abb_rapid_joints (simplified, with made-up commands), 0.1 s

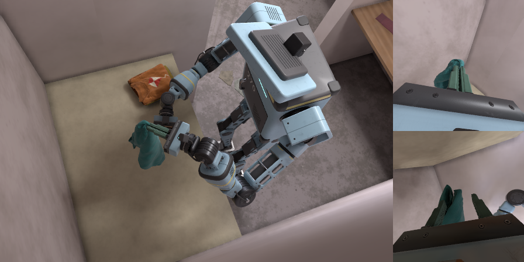R joints 34 13 -38 77 111 -38 -87, 502 46 154, 33 94 -3, -94 33 1, 61. L joints 67 25 -21 109 52 -61 8, 575 118 560, 76 -65 -9, -65 -76 0, 3. Torso joints 511. Base. Camera 665 547 1670, -20 -32 -93, -95 29 11
T_ROB_R: MoveAbsJ [33.7,12.5,-38.0,77.5,110.9,-38.3,-86.7], v10, fine, tool0;
T_ROB_R: g_MoveTo 60.7;
T_ROB_L: MoveAbsJ [66.6,24.9,-21.4,109.0,52.4,-61.3,7.6], v10, fine, tool0;
T_ROB_L: g_MoveTo 2.9;
Set_torso [511.3];
Set_base [0.0,0.0,0.0];

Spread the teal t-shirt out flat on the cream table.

T_ROB_L: MoveAbsJ [66.6,24.9,-21.4,109.0,52.5,-61.3,7.5], v10, fine, tool0;
T_ROB_L: g_MoveTo 4.3;
Set_base [0.1,-0.1,0.0];
